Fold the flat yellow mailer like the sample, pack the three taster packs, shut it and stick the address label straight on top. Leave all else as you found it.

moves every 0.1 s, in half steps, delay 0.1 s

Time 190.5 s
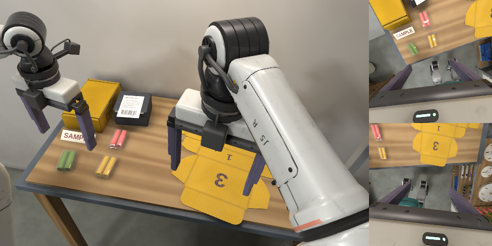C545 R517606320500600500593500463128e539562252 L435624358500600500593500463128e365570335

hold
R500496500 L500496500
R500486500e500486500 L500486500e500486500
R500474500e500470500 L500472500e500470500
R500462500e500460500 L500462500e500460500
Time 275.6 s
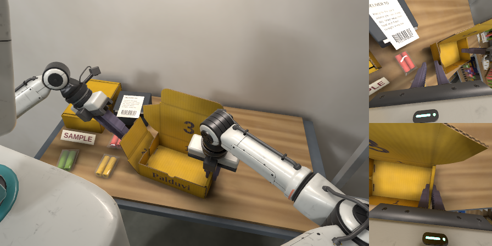C545 R528669363508598519593500463009e570598291 L464657389561579494570443458038e363634360

L551506478
L557506474500502500500
L558506470500502504500
L546504481505498510497
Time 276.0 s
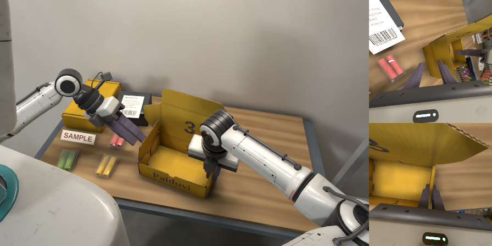C545 R529669363508598519593500462009e570598291 L476658385562578493570441459049e372637360

L541502481507496515494
L534508483511494528500
L521520489515490540500
L511526493516490542500
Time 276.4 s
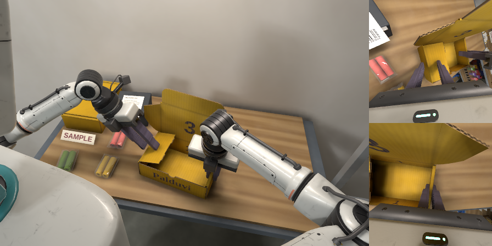C545 R529669363508598519593500462009e570598291 L482660382549587501579456458043e382635364

L503528497518490543500
L500530500519490546500
L497528501521490546496e581456511
L492526504533492538500e558444517
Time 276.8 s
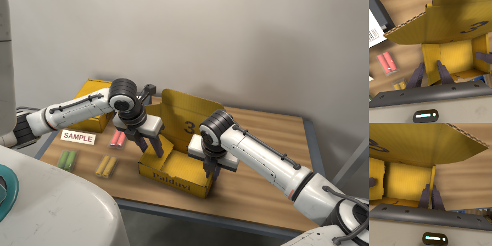C545 R529669363508598519593500462009e570598291 L483665381516597516592491461044e400628368

L488520508543498527490e536444518
L488512510546504513500e515468510
L491506507545508500491e499494504
L491502507541508492500e487506501
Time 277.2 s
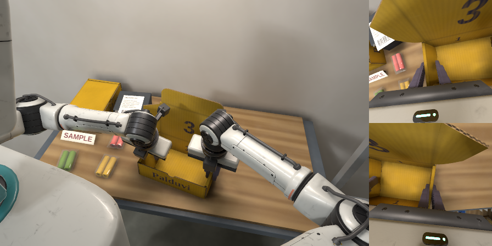C545 R528669363508598520593500462009e570598291 L481668383501588547591519464032e409618371

L491504507538508489490e483510500
L488506508536506490490e483510500
L486508508531506492490
L487510506518502498490
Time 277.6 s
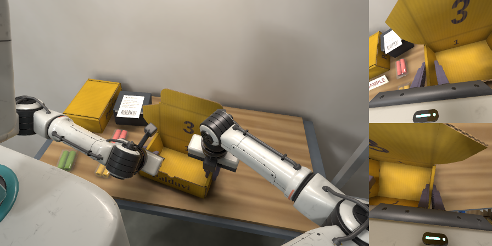C545 R528669363507598520593501463009e570598291 L481667383514570570591519463026e406619372

L490512505506498502490
L492512505500498506490
R502502501500500500521 L492514504498498506490
L495518502495498496490
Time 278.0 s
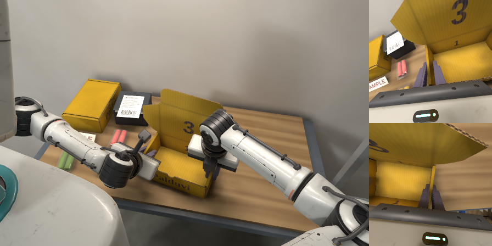C545 R528669363507598520593500463009e570598291 L480667384516566573591518463018e404619372

R500502500 L499520502492498486492
L499520502493498491493
R501492503499500502500 L497520501496498500494
R501452503502498511500 L497518501498498506494
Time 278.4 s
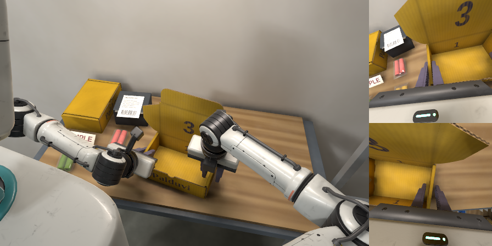C545 R528669363507598520593501463030e570598291 L480667384523567571592508463011e399621372

R498408506504496523500 L497518501500498506494
R487394517505496527500e511460481
R471404532503496527470
R442440547502494529500
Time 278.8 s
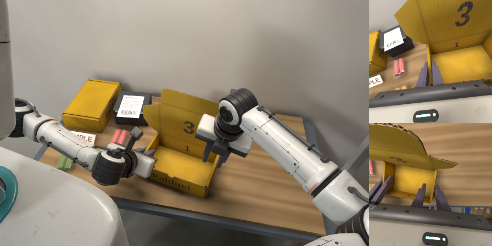C545 R526650365491597523592517465030e573592287 L480667384523567571592508463011e399621372

R415480556504494529500
R403506555505496527500
R399514554505498526500
R399520552504498518500
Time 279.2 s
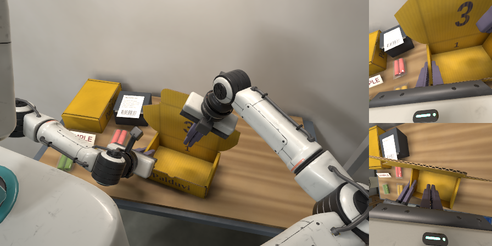C545 R507645376470592524588537469000e568594296 L480667384523567571592508463011e399621372

R401524553502498511500e456514560
R412536548
R428546537
R460534521
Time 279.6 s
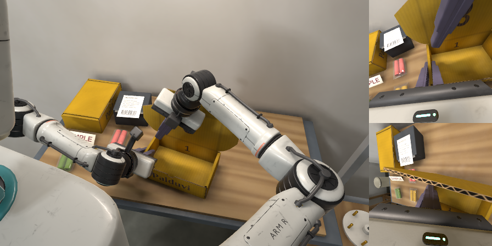C545 R486651387463590524585543471000e558598310 L480667384523567571592508463011e399621372

R488514508
hold
hold
hold
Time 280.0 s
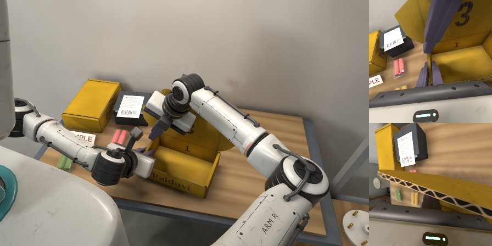C545 R482654388463589525585544471000e554600313 L480667384523567571592508463011e399621372

hold
hold
hold
R502500501
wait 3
R501516503
R503530503
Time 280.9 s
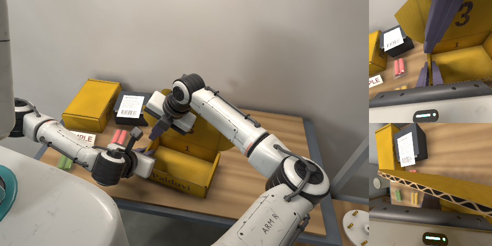C545 R482654388463589525585544471000e554600313 L480667384523566571592508463011e399621372

R503532503
R503524503
R502520501
R504526500 L497516501499498508510
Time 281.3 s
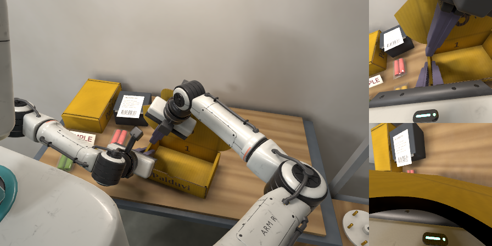C545 R483659389462589525585544471000e554603313 L480667384523566571592508463011e399621372

R504532500 L499512502
R505538498 L499506502
R507540498 L499506502498498506500
hold
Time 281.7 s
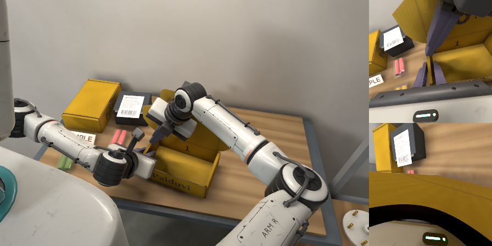C545 R483660389461588526584546472000e555604312 L480668384521567571592510463021e399621372

hold
hold
hold
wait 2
L502502505
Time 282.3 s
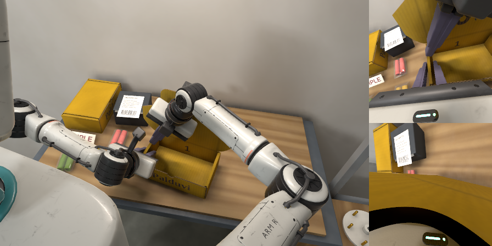C545 R483660389460588526584546472000e555604312 L480668384520567571593510464021e400621372

hold
hold
hold
R506524500
R504512501
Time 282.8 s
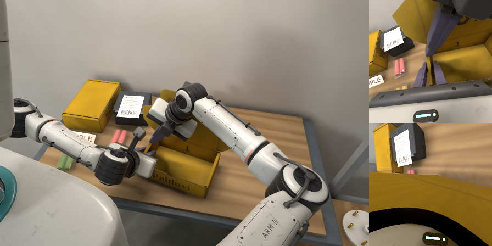C545 R483660389460588526584546472000e555604312 L480668384520567571593510464021e400621372

R501502503498502495500
R502484501502498494500
R507446486509478488500e508462501
R514410469511458481500e514442497
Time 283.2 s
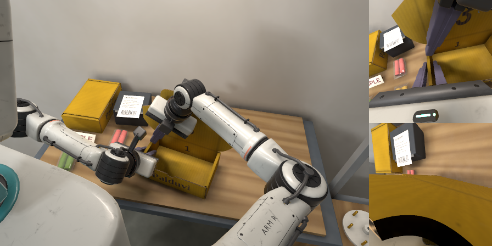C545 R483657388463590525587543474000e554603313 L480668384520568571593510464021e400621372

R510400450513448477500e516440491
R502406437513446477540e518442487
R499410429513446477540
R502410430513446477540
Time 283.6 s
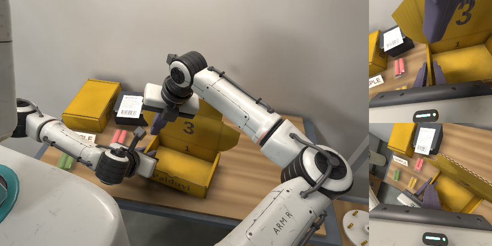C545 R485635377469593522595528514000e558590311 L480668384520568571593510464021e400621372

R516408440513446477540
R538414455513446477540 L500502500
R569434487513446477536
R591456519511446476500 L500502500497500501505e499492502
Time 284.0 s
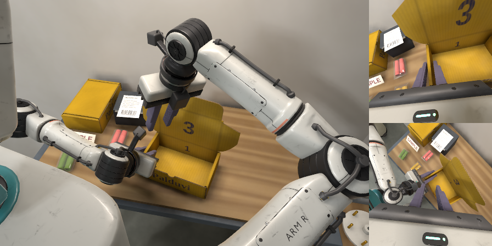C545 R491616365477595522584508554047e560579307 L480668384520568571593510464021e400621372

R601472540510446478500 L500504500478500507500e496486505
R603482549513446477500 L500504500458498510500
R605488552515446478500 L501502498449498511500
R596490546514450480500 L499502497446498512487
